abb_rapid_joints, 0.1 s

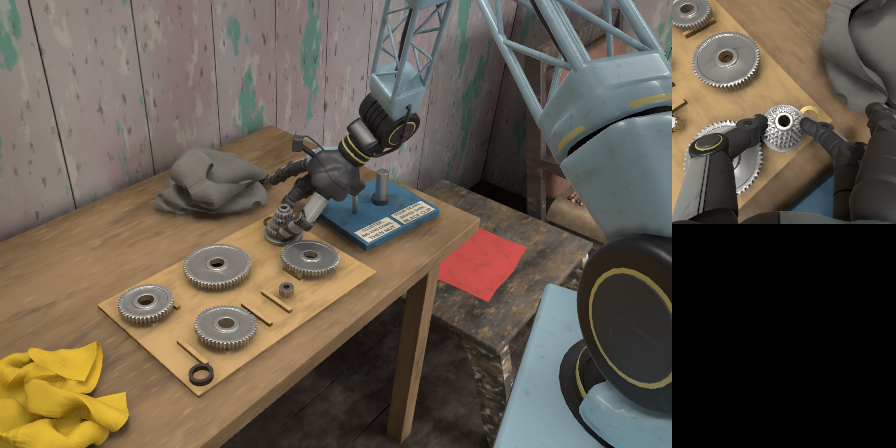R joints 44 54 -6 101 76 45 -53, 657 -402 809, 55 32 -77, 50 -86 0, 40, tips 0 -33 176, 30 110 168, 0 31 177, -30 111 167. Torso joints 523. Camera 170 457 1483, 33 -75 -57, -90 -44 5
MoveAbsJ [43.5,54.2,-5.9,101.1,76.1,45.1,-53.0], vmax, fine, tool0;
g_MoveTo 40.4;
Set_thumb [0.0,-33.2,175.8];
Set_index [30.3,110.1,167.6];
Set_middle [0.0,30.5,177.5];
Set_ring [-30.3,111.2,167.4];
Set_torso [523.0];

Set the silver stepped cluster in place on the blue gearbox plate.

MoveAbsJ [43.5,54.2,-6.0,100.9,75.6,45.4,-52.3], vmax, fine, tool0;
g_MoveTo 25.5;
Set_thumb [0.0,-14.2,169.8];
Set_index [30.3,108.5,169.2];
Set_middle [0.0,3.0,168.0];
Set_ring [-30.3,108.2,169.4];
